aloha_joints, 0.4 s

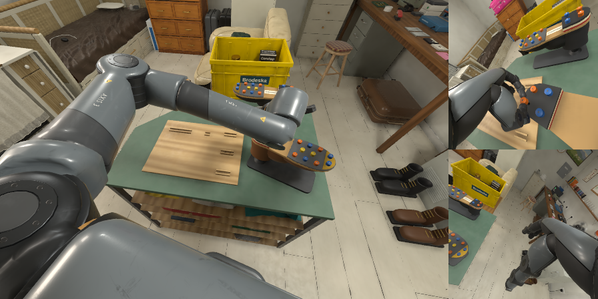R joints 60 91 -12 112 92 -99 38, 506 -336 1281, 0 0 -100, 100 0 0, 96, tips 17 -13 122, 29 106 123, 6 107 125, -18 107 121. L joints 79 45 -84 114 55 -103 133, 551 69 924, 1 0 -100, -68 -73 -1, 3, tips 17 -31 107, 25 -57 109, 6 -44 65, -13 -42 58. Torso joints 623. Base. Head 21 53. Camera 120 26 1370, 57 22 -79, 36 -93 0
[1.382, 0.782, -1.472, 1.994, 0.964, -1.794, 2.314, 0.03, 0.017, -0.031, 0.107, 0.025, -0.057, 0.109, 0.006, -0.044, 0.065, -0.013, -0.042, 0.058, 1.049, 1.593, -0.215, 1.953, 1.609, -1.723, 0.670, 1.00, 0.017, -0.013, 0.122, 0.029, 0.106, 0.123, 0.006, 0.107, 0.125, -0.018, 0.107, 0.121, 0.623, 0.000, 0.000, 0.000, 0.369, 0.918]

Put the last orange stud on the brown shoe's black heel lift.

[1.365, 0.776, -1.488, 1.980, 0.940, -1.775, 2.316, 0.00, 0.018, -0.034, 0.106, 0.025, -0.054, 0.107, 0.006, -0.044, 0.066, -0.013, -0.042, 0.058, 1.048, 1.593, -0.214, 1.953, 1.610, -1.722, 0.670, 1.00, 0.017, -0.013, 0.122, 0.029, 0.106, 0.124, 0.006, 0.107, 0.125, -0.018, 0.107, 0.121, 0.623, 0.000, 0.000, 0.000, 0.368, 0.918]
